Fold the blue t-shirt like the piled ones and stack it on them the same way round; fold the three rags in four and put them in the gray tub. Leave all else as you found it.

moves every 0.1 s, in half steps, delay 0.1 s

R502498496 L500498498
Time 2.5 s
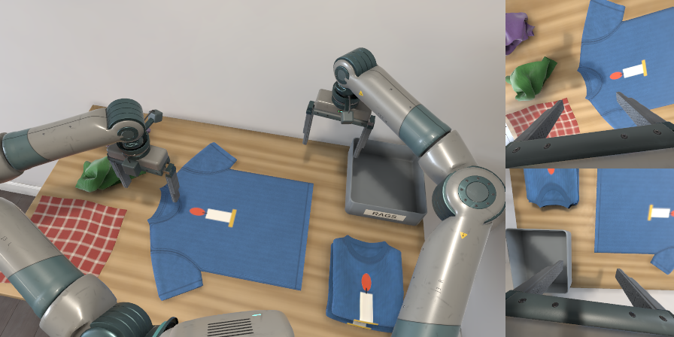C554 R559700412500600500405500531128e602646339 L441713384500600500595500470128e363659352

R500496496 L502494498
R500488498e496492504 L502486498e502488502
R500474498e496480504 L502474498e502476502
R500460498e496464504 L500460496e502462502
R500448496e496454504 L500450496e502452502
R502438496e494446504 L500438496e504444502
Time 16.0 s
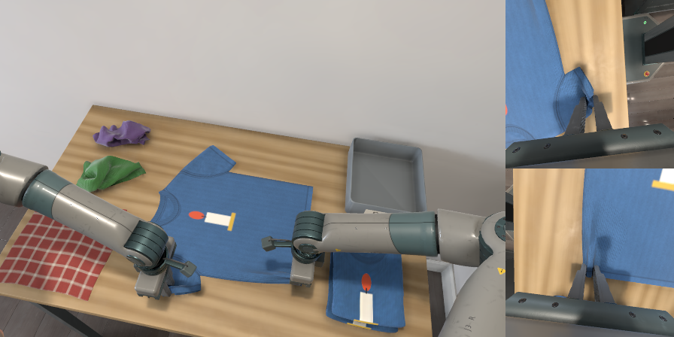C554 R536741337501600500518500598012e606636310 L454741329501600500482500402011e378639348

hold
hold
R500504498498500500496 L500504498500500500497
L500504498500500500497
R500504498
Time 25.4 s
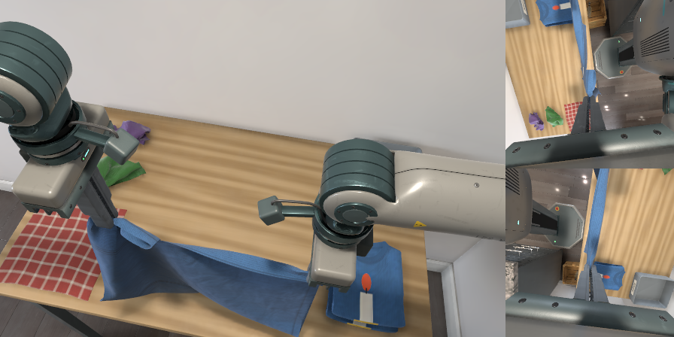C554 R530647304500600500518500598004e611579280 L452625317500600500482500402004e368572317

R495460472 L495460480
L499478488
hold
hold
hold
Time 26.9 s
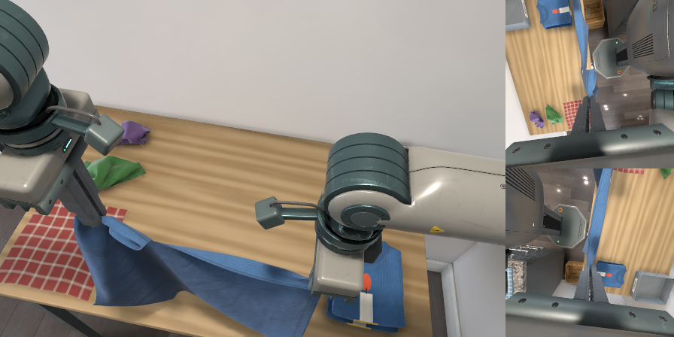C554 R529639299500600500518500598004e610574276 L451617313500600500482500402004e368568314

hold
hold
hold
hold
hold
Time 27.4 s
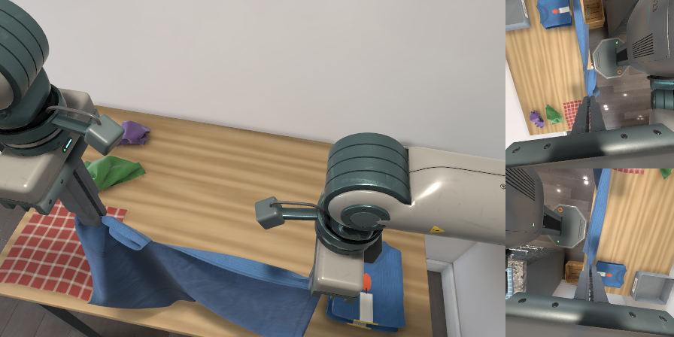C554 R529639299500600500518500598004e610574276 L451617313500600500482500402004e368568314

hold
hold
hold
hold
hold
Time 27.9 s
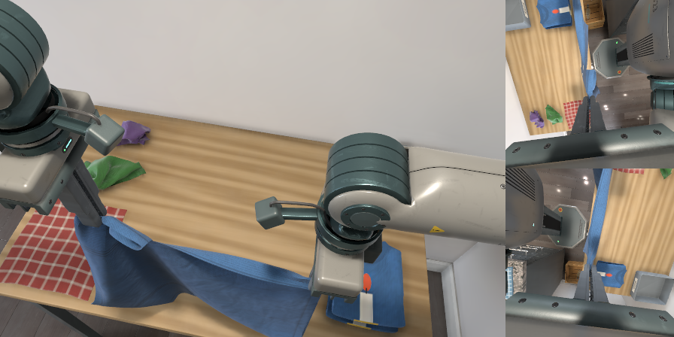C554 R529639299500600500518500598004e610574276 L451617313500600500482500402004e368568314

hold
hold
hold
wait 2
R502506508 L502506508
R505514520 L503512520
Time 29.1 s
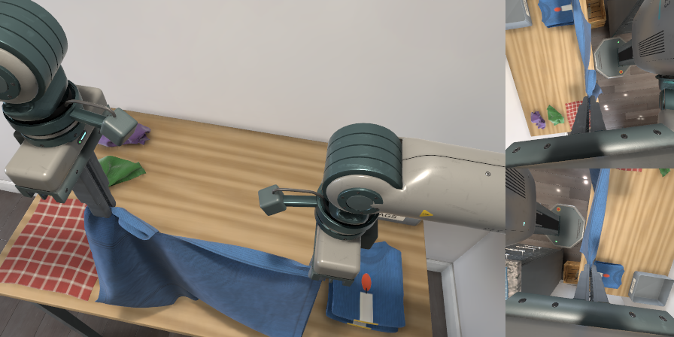C554 R530643306500600499518501598004e610578280 L452622320500600499482499402004e369571317

R510534546 L510534548
R510540548e499524526 L512538551
R512542553 L511542557
R511546557 L511546561
R511550561 L513550565
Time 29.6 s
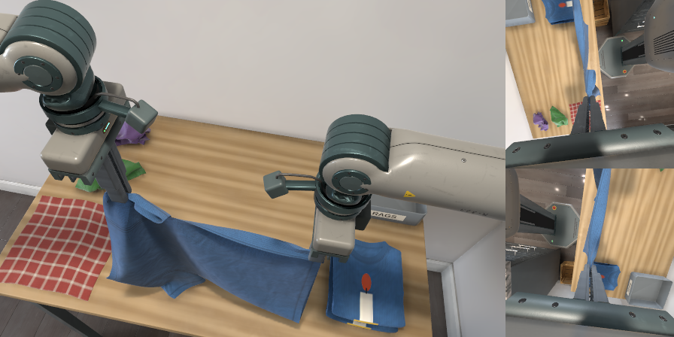C554 R532651316500600499518501598004e611583285 L454629330500600499482499402004e371576323

R513556563 L513554567
R513558565 L515558569e517536533
R515558567 L515558571e519536533
R515558567 L515560571e521536533
R515558567 L515558571e520538535
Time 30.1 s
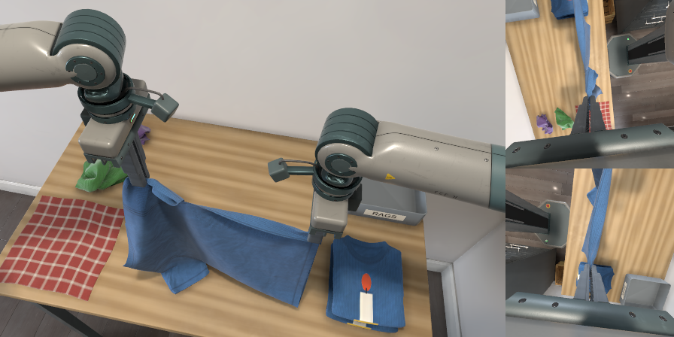C554 R534663330500600499518501598004e610591292 L457641345500600499482499402004e374583330

R513560565 L515560571e521538533
R513560565 L515560573
R513560567 L515562575
R513560569e486538533 L515562575
R515560569e484536533 L515562575
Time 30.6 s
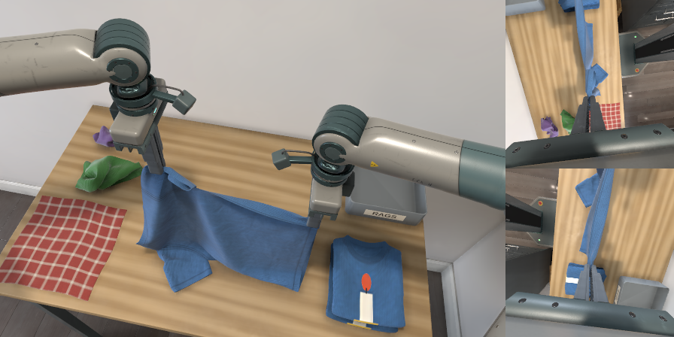C554 R537676344500600499518501598004e608600299 L460654361500600499482499402004e378591337

R515560567 L515562575
R515560567 L515562575
R515562569 L517564577
R515562571 L516564579e539542528
R515564571 L516564581e545542528
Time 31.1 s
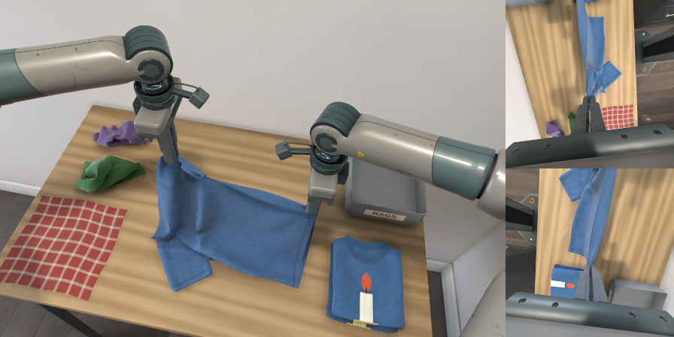C554 R540689359500600499518501598004e605608306 L463667377500600499482499402004e384600343

R515564571 L516564581e547540526
R515562571 L516564581
R515560569 L516562579
R513556567 L517560577
R513552563 L515556573
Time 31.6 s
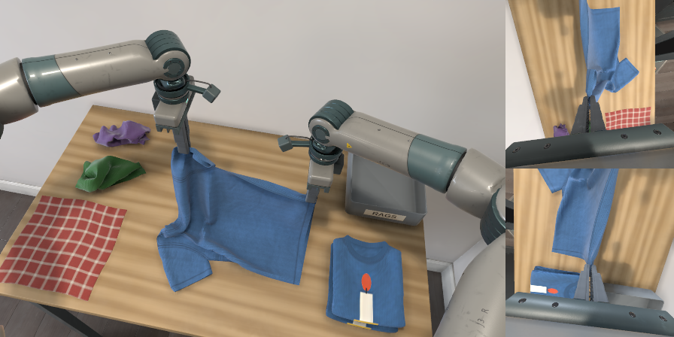C554 R542702374500600499518501598004e599617313 L466681394500600499482499402004e394609349

R511548559 L513552569
R512544555 L511548567
R510540550 L513544563
R510538548 L513542559e563538513
R510536546 L511540557e562536509
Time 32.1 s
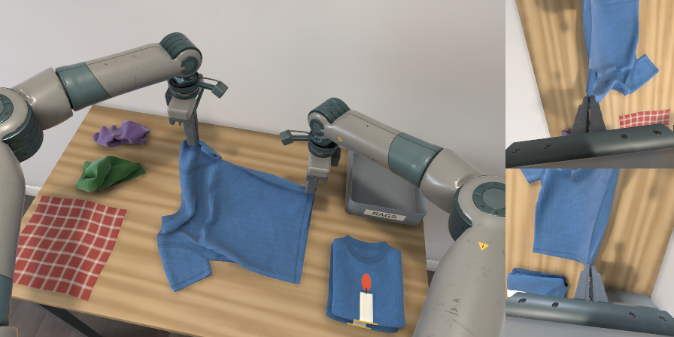C554 R545713387500600499518501598004e593626319 L469693409500600499482499402004e404618353

R510534544 L512538555e566536507
R508530542 L510536552
R508528540 L510534550
R508524538 L510530546
R507522532 L510526541
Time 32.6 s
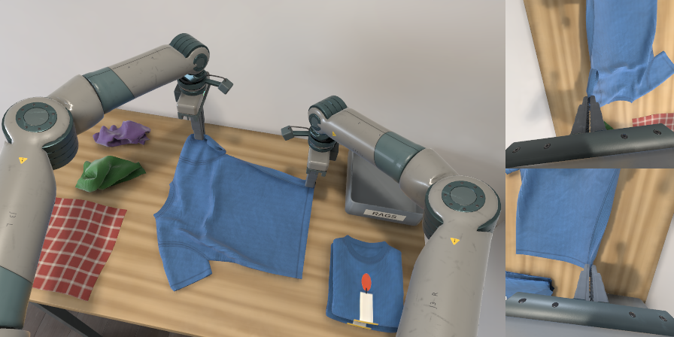C554 R547720397500600499518501598004e586632323 L471701422500600499482499402004e417625355

R505514522 L507516528
L501508512
hold
L498498496502500500500
hold
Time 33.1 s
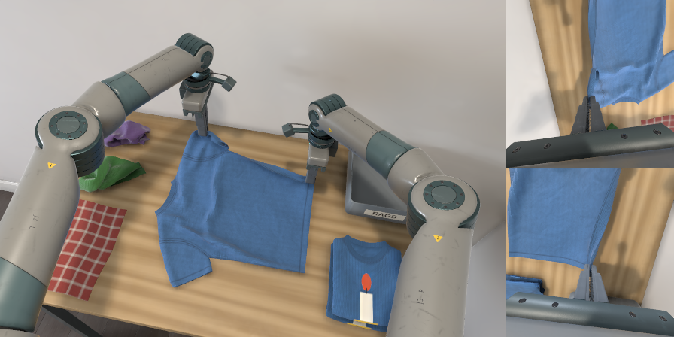C554 R548724402500600500518501598004e582636325 L472705428500600500482500402004e425630356

hold
hold
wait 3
R500506500 L496512496
R502516502 L494526494
R502522502 L494538492
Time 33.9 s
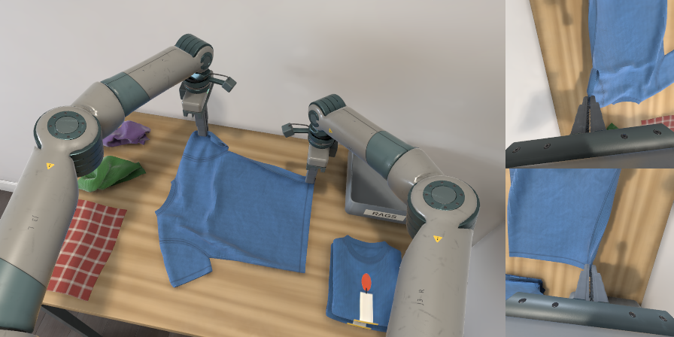C554 R548724402500600500518500598004e581636326 L472705428500600500482500402004e425630356

R500522502 L495536488
R500518500 L495530486
R500516498502500498500 L493520482
R500512496504500498500 L491512478502500498500
R500510494508500498500 L491504470506500498500e456488500
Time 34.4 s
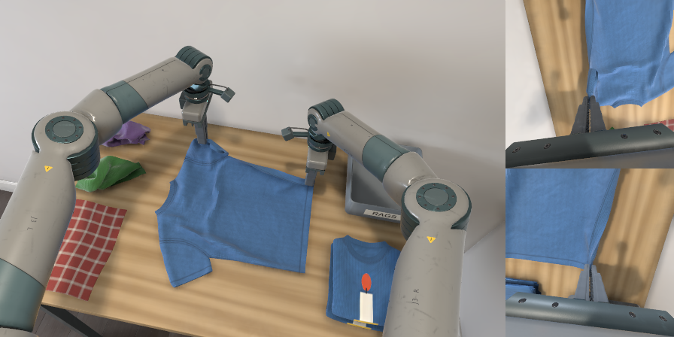C554 R548728403500600500518500598004e580639326 L471713426500600500482500402004e422634356

R498508490510500498500 L490500459508500498500
R497506486510500498500 L490498450508500498500
R497504484510500498500 L489500441508500498500
R497504484510500498500e516492493 L487500439510500496500
R497504482510500498500 L487504435510500496500
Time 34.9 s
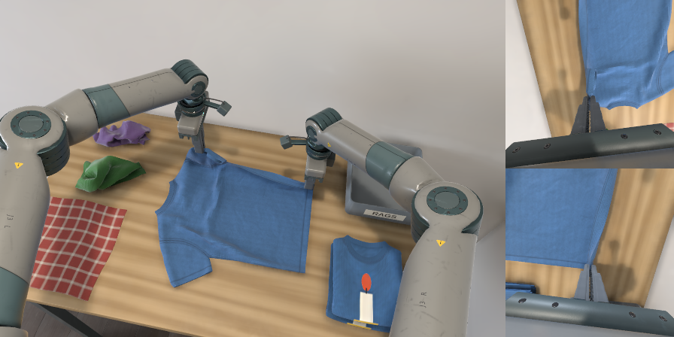C554 R548731401501600506518494598004e585638324 L469714418501600506482506402004e409629355

R497504480512500499500 L487512433510500496500
R497504480512500499500 L487520431512500497500e444492489
R497506478514500497500 L487528429512500497500e450496490
R497506482514500497500 L487534431512500497500
R495506482514500497500 L489538435512500497500
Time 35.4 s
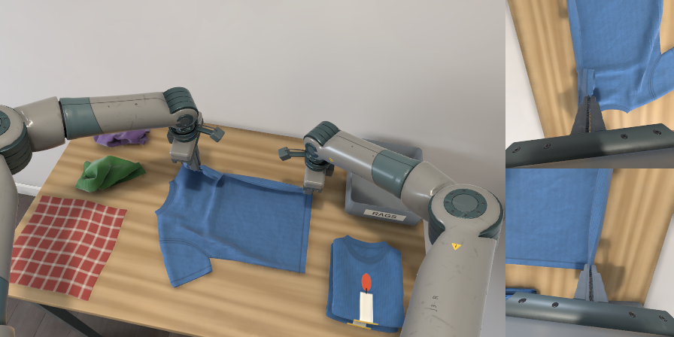C554 R547732397503599514518486597004e590635321 L467717405503599515483515403004e394626352

R497506486512500499500 L489538443512500497500
R497508488512500499500 L492538450512502499500
R498510490512500499500 L494538454510502498500
R498510490512500499500 L494542458510500498500
R500510490512500497500 L494544462510500496500
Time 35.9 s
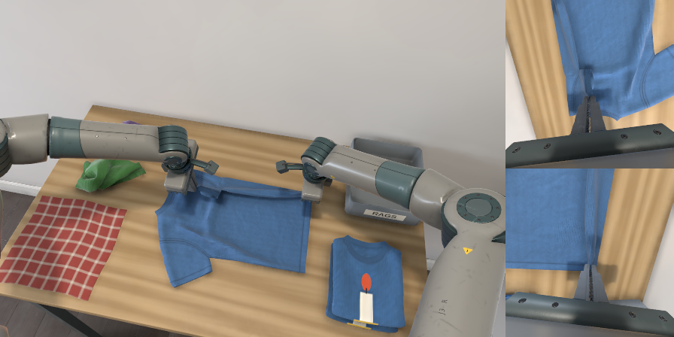C554 R546734395504597523518476595004e594635319 L465725393504597524482524405004e387629351

R498510492512500497500 L494544466512500497500e494526500
R498510494512500497500 L495548470512500497500
R498510496512500499500 L497546474512500499500
L499534482508500498500
hold
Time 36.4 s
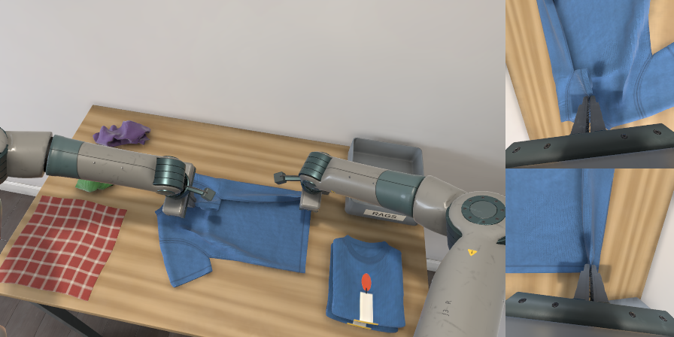C554 R546737394506595532517468593004e596635318 L464735387506595532483532407004e385634350

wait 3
R500498498
hold
R500498500 L500498500
L500498502
R500498500
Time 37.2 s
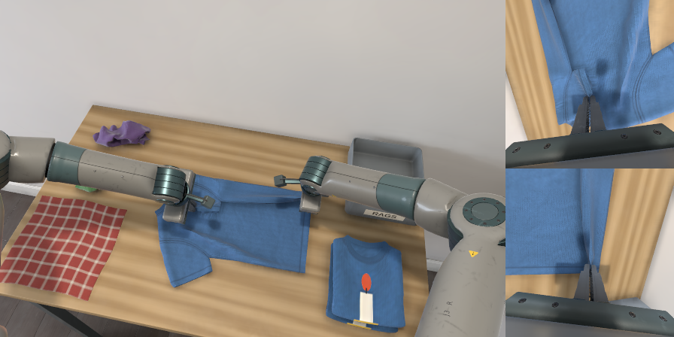C554 R546737394506594533517466593004e597635317 L464737386506594533483534407004e384636350

hold
hold
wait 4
R500498496500500500510 L500498496500500500510
R500500492494500500500 L498500492494500502500
R499500488486500501515 L497500488486500503518
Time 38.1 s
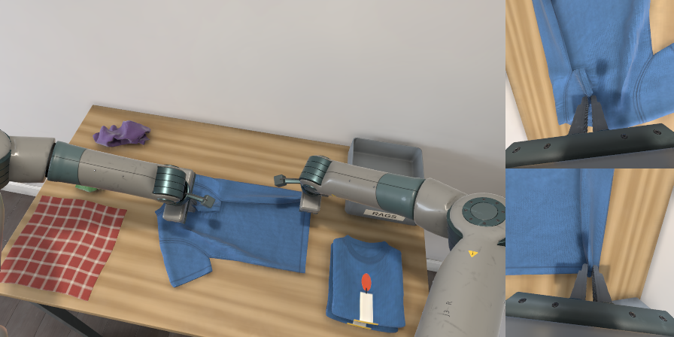C554 R546737394506594533517466593014e596635317 L464737386506594533483534407014e385636350

R497498486480500503500 L497500486480500505500
R495498482478500505513 L497498482478500505513
R495498478476500505500 L497498478476500505500
R495496476476500505500 L495494476476500505500
R495492476480500505500 L495490476480500505500
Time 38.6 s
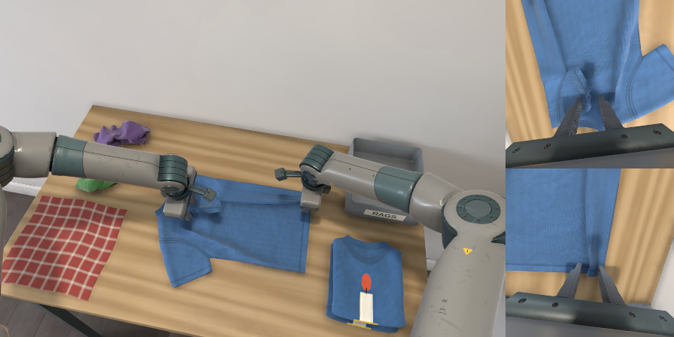C554 R546737391504598519518481596040e594636319 L464738383503598519482519403040e386635351

R495488474482500505500 L495486474482500503500
R495480470484500503500 L495480470484500503500
R493472468484500503500 L495472468484500503500e502482500
R494464466484500503500 L494466466484500503500
R494462464486500503500 L494462466486500503500
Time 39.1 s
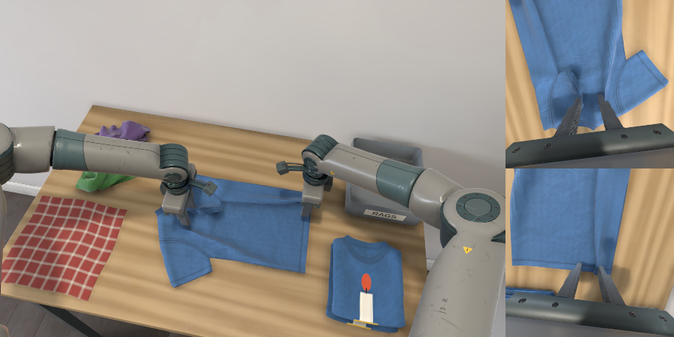C554 R545734385501600506518494598040e594635319 L463734377501600506482506402040e387633351

R497470474490500502500 L495472474490500502500
R499482484 L499482484494500502500
hold
hold
hold
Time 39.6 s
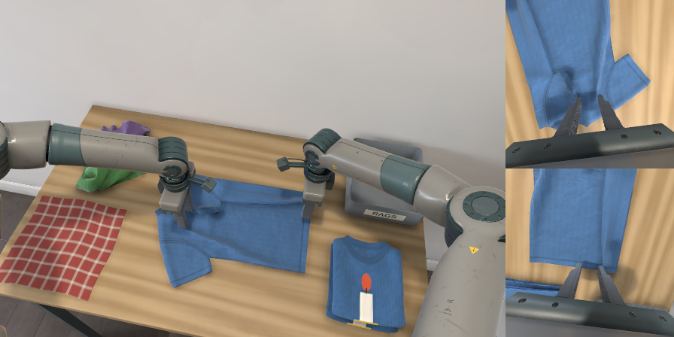C554 R544730381500600500518500598040e594632318 L462730374500600500482500402040e387630351

R492498456 L496500454500500500497
R484500415500500500497e531482477 L490500409500500500496
R479500385 L487500379
R477498381 L488498375e480498493
R479500393 L489500387e490498498
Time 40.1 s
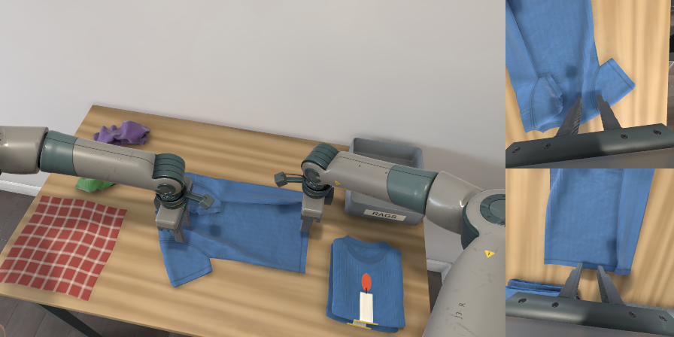C554 R542730369500600501518499598037e599630315 L461730360500600500482500402036e384630350

R482504405498500502496 L491504399498500500496e494504498
R486504421 L492504416e498504500
R487508429 L491510428
R489510443498500500500 L493512440
R490520452 L492522450
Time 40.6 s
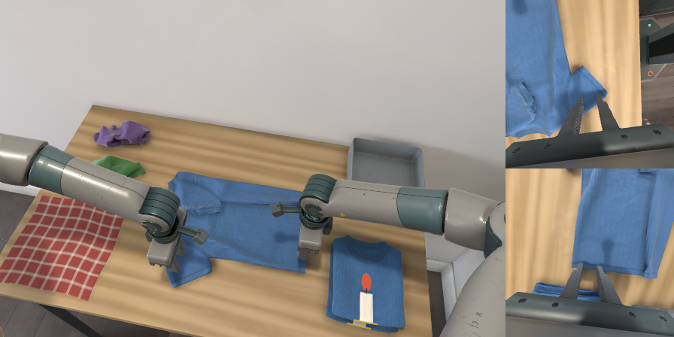C554 R539731351500600501518499598033e605628310 L460731342500600500482500402032e382630349

R492532462 L494532460500500500500
R493536474 L495536472
R497536484 L499534482
R498532490 L498532492
R500526496 L498526496
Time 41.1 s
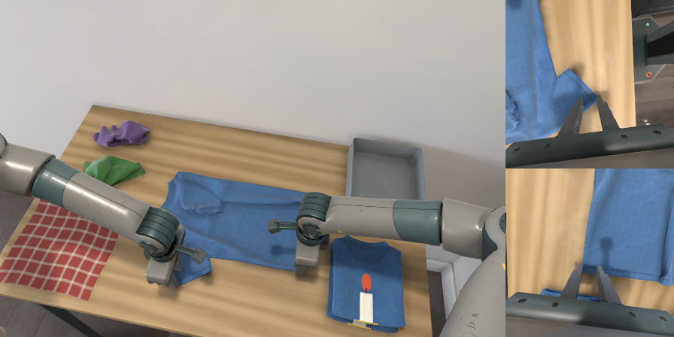C554 R538738345500600500518500598033e606632310 L459738335500600500482500402032e383635350

R500522498 L498522498
R500516498 L500514498
hold
hold
hold
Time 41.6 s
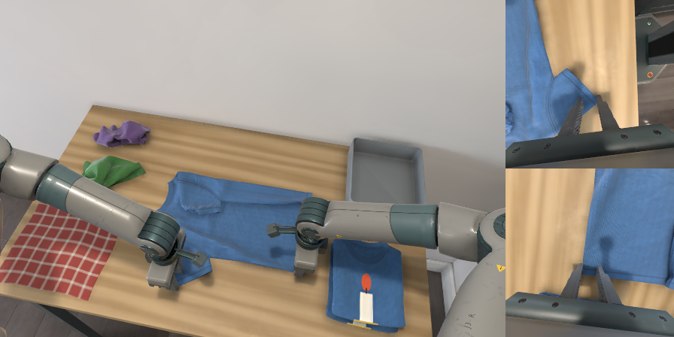C554 R538741344500600500518500598033e606635311 L459741335500600500482500402032e383638350

R500504500500500500494 L500502502500500500494
R500502502500500500490 L500502504500500500490
R500504504 L500502506
R502504504498500500493 L500502506500500500493
R502504506 L502502506
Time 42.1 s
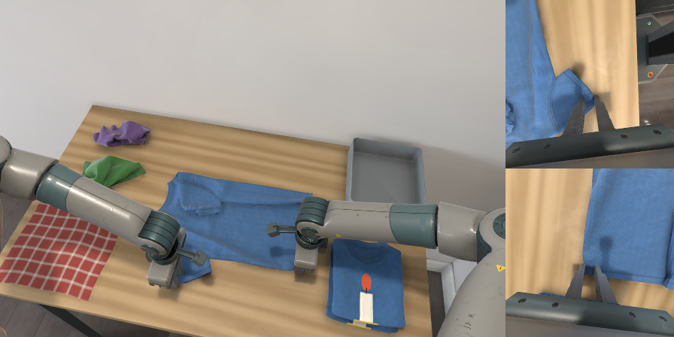C554 R538741345500600501518499598016e605635311 L459741335500600500482500402015e383638350

R502502504500500500494 L502502506500500500495
R502504504 L502502506
R502504502
hold
R500504502 L500502502
R500504502500500500497 L500502502500500500497
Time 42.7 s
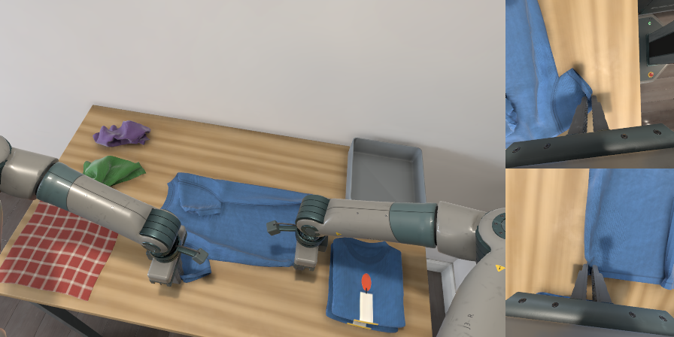C554 R538741346500600500518500598010e605635311 L459741336500600500482500402010e383638350

hold
hold
hold
R502504500 L500502502500500500495
hold
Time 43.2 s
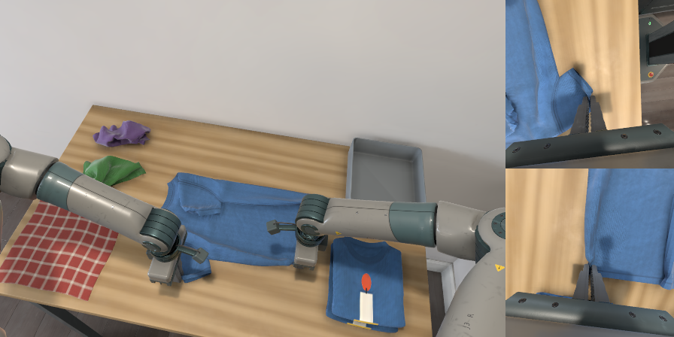C554 R538741346500600500518500598006e605635311 L459741337500600500482500402002e383638350

hold
hold
hold
hold
hold
hold
hold
hold
hold
hold
hold
hold
R500504500
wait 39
R502496502 L500484502
R502486502 L500466506
R502480504e498484500 L502450510e494480500
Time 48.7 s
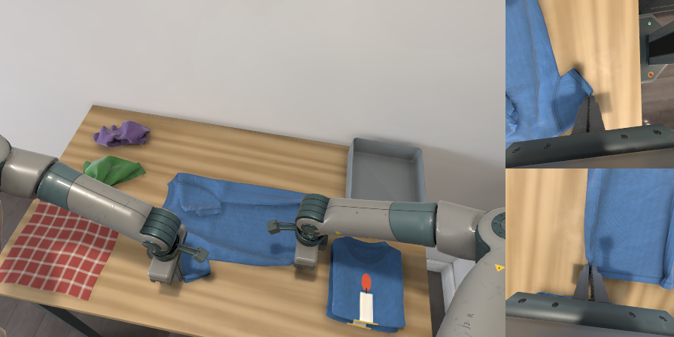C554 R538741346500600500518500598006e605635311 L459741337500600500482500402002e383638350

R500474504500500500495 L503444512e500458498
R500474506 L505442518e500452498
R502476508 L507440528
R503478512 L508440538
R503480512 L510442546
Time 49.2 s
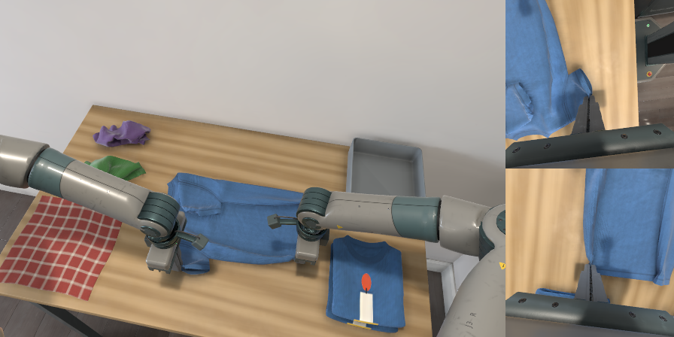C554 R539737348500600500518500598002e605631311 L460730341500600500482500402002e382629349

R503482514 L512446553
R503482516 L511450557
R503484518504500500500 L511458561504500500500
R503486518508500498500 L513466563510500498500
R503488520512500499500 L513472565512500499500e510482502
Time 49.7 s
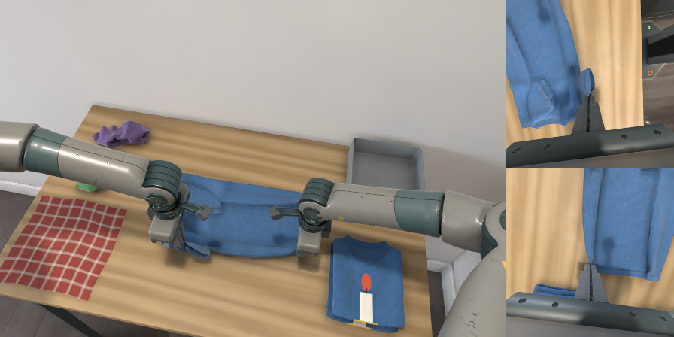C554 R539733351500600500518500598002e605630311 L462719352500600500482500402002e382623348

R503488518512500499500 L513476567514500497500e514486503
R505490520512500499500 L513480567512500497500e512488503
R505494518512500497500 L513486569512500497500
R505498520514500497500 L515494569514500497500
R503500518514500497500 L515502571516500497500
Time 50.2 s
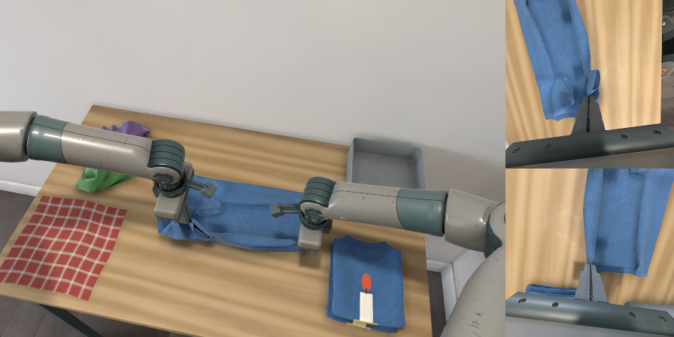C554 R540731356501600508518492598002e605628310 L465715366502600508482508402002e384619349

R503502518516500497500 L515512571516500497500
R503504518516500497500 L515518571518500497500
R503506518516500497500 L513524567518500497500
R503508516516500497500 L511528561518500497500e522522509
R503508514514500497500 L510528554514500497500e522522509
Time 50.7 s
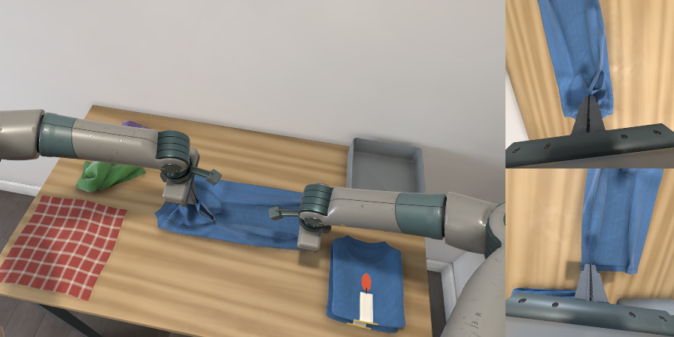C554 R541732360504598519518481596002e606629310 L468717381504598519482519404002e387622350

R503506512512500497500 L510530548512500497500e522524509
R504506510510500498500 L510532544510500496500
R502508510510500498500 L510536542510500496500
R502510510510500498500 L508538538510500498500
R502508510510500498500 L506540536510500498500
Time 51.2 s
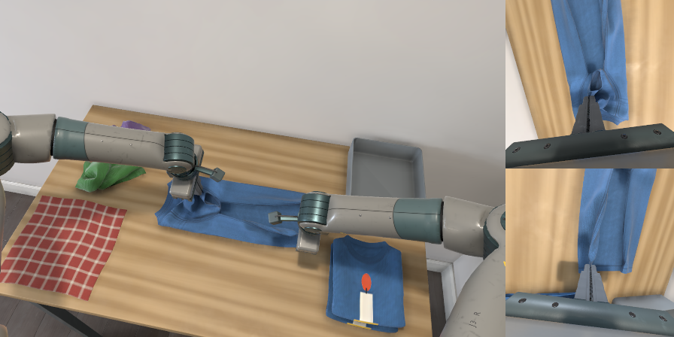C554 R542734363505596527518472594002e606631310 L470724392505596527482527405002e390627352

R502508508508500498500 L505542530510500498500
R502508506508500498500 L505542524510500498500
R500506502506500498500 L503530516
hold
hold
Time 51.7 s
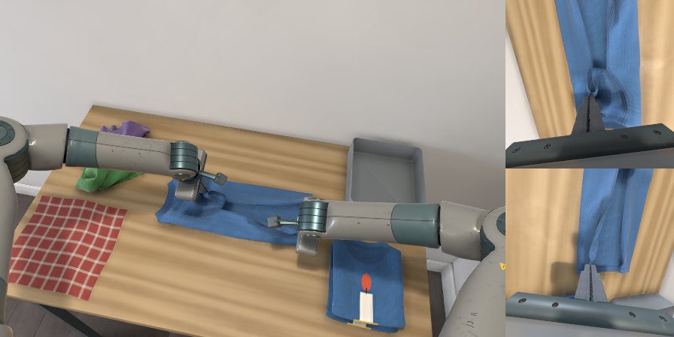C554 R542736365506594533517466593002e606633310 L471733399506594533483533407002e393634353

hold
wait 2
R500498500
hold
R502500502490500502500 L500500502492500502500
R504504508476500505500 L500504508476500505500
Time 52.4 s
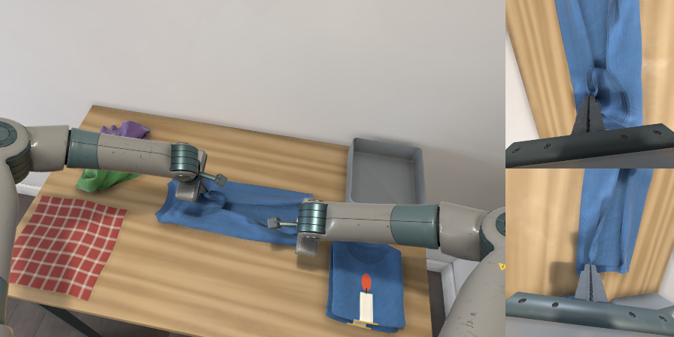C554 R542736365506594534517466592002e606633310 L471734399506594533483534408002e393634353

R503506512464500506500e469484525 L501506514464500508500
R501508514456500510500 L503508514456498508500e565514513
R500504510454500510500 L506506508454498508500
R500500508454500510500 L504502504454500508500
R498498502454500510500 L502498500454500510500
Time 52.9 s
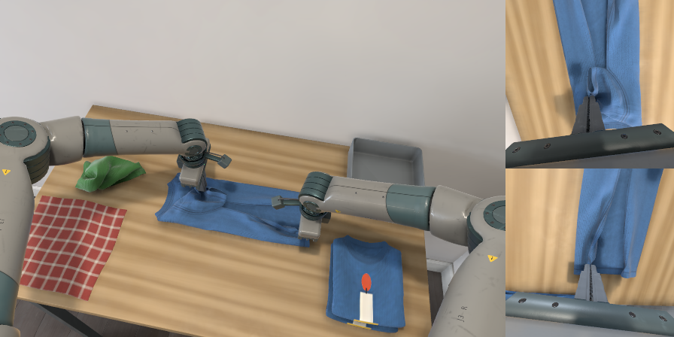C554 R543738368502599510518490598002e601632314 L471736402501600510482510402002e402636354

R498498498454500510500 L500498496456500510500
R496498494454500510500 L500498494456500510500
R496498494458500510500 L498496492458500508500
R496496492460500508500 L498494492460500508500
R496494490466500506500 L498494492466500508500
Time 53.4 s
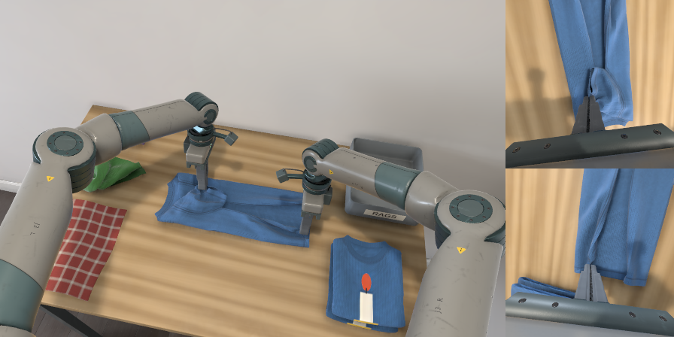C554 R543738368496597476518524595002e591638320 L471736402496597477483476404002e420645356

R496494490470500507500 L498494490474500507500
R498494490474500505500 L499496488484500505500
R498496492480500505500 L497496486e602540469
L497496488e565526479
Le539516488
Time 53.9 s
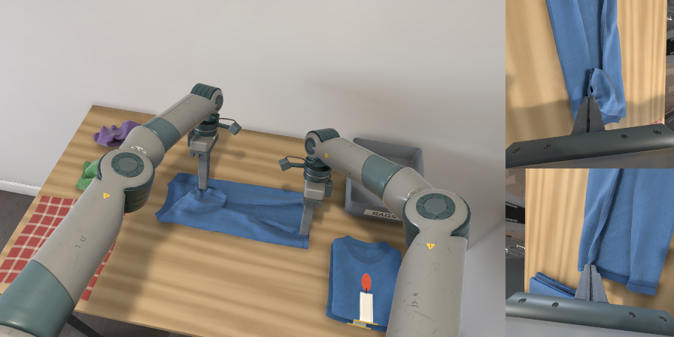C554 R542737367492589456516545588002e582645325 L472735402493591459484459410002e445654351

hold
L492496490500500500500
hold
hold
R498496494500500500528 L494498490502500500528e460504508
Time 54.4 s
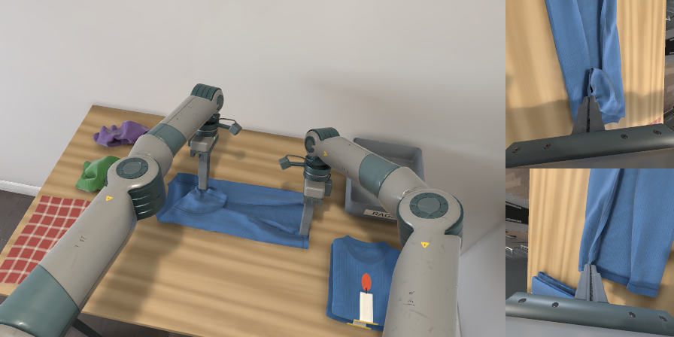C554 R542737367491588454516547587002e581645325 L471735401492591458484458411002e449656350

R496496490 L495496486506500498500e407510522
R494494490 L489492479510502498500
R494492492 L489486479512500495500
R494490494 L491484486514500495500
R498484496 L498480496518500493500
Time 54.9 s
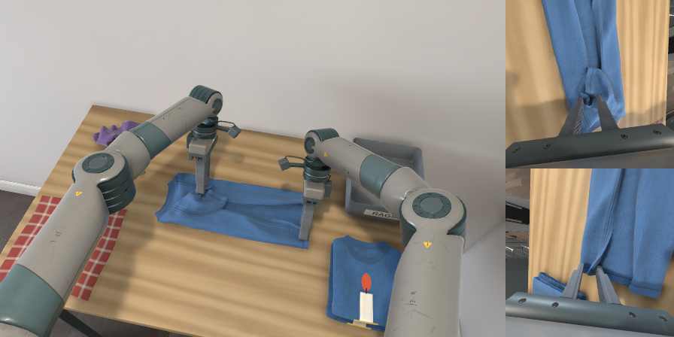C554 R542737366491588454516547587030e582645325 L470735400492593463483462409030e430657353

R500478502 L502476506522500495500
R504466510 L503468518526500493500
R503454518 L505462528528500493500
R505442524 L508454538528500493500
R505438526 L510452542526500493500
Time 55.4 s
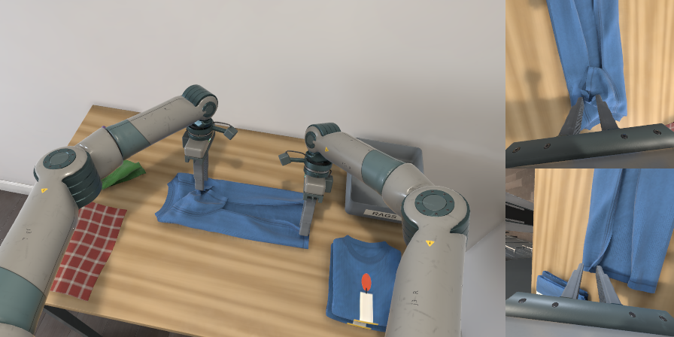C554 R542732367491588454516547587030e582642325 L471730402496598479482478404030e415655354

R505454518 L507462532518500495500
L503480516510500496500
hold
hold
R500498498
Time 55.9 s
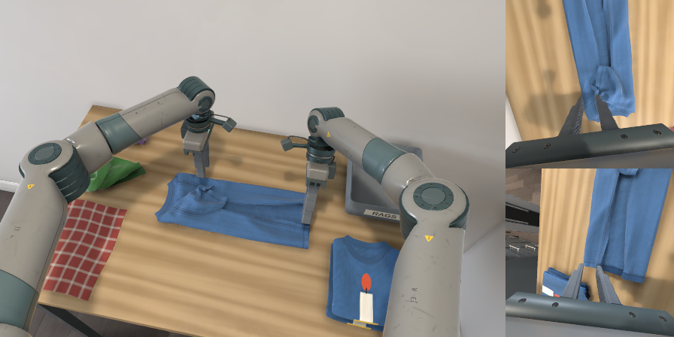C554 R543724371491588454516547587030e580639326 L472724408499600491481491402030e411651354

hold
L498498496
R498498496 L498498492 B501501499
R498498492 L498498490 B503502498
R498498490 L497498488500498500500 B504503498
R499498488500498498500 L495500486 B505503497
R497498486 L495498482 B507504496
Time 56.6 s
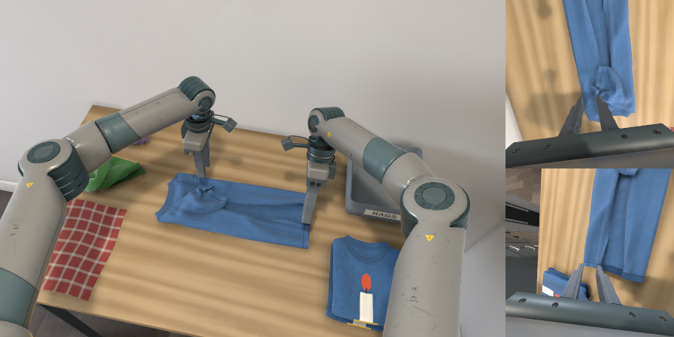C554 R543724371491588454516547587030e580638327 L472723408499600491481491402030e410651356

R497498482 L495498476500498500500 B508505496
R497498480500498500500 L495498474 B509506495
R495498478500496500500 L491500472500496500500e482498499 B509506494
R495498476 L491496468e480498499 B511507494
R495498474500496500500 L492496466500496500500 B511508494
